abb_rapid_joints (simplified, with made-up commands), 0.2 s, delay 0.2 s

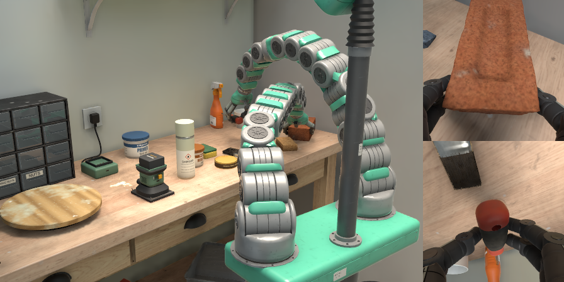R joints 11 12 -7 18 10 15 -80, 790 -275 115, 45 -8 -89, 27 96 5, 26, tips 0 -22 145, 12 21 146, -12 22 146. L joints -31 24 -12 5 8 14 90, 657 -528 40, 40 -57 -72, -81 -58 1, 92, tips 0 53 146, 12 -55 147, -12 -56 147. Camera -857 1030 681, 78 -55 -30, -58 -81 -1
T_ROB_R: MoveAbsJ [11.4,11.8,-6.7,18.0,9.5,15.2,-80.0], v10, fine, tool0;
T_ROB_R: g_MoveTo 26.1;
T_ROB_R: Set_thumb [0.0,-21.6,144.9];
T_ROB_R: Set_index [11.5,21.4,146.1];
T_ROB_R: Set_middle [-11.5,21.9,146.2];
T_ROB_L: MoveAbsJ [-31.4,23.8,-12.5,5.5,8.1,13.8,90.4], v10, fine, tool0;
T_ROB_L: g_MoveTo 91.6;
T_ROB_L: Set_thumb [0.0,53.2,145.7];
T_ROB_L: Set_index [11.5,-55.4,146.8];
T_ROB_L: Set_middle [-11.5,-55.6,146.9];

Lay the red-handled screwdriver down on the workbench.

T_ROB_R: MoveAbsJ [8.3,12.9,-9.2,19.4,11.6,12.1,-75.1], v200, fine, tool0;
T_ROB_R: g_MoveTo 11.4;
T_ROB_R: Set_thumb [0.0,4.0,133.1];
T_ROB_R: Set_index [11.5,0.9,138.5];
T_ROB_R: Set_middle [-11.5,0.8,137.9];
T_ROB_L: MoveAbsJ [-31.5,23.8,-12.4,5.5,8.1,13.7,90.5], v10, fine, tool0;
T_ROB_L: g_MoveTo 77.1;
T_ROB_L: Set_thumb [0.0,24.8,143.3];
T_ROB_L: Set_index [11.5,-32.4,146.7];
T_ROB_L: Set_middle [-11.5,-33.6,146.8];
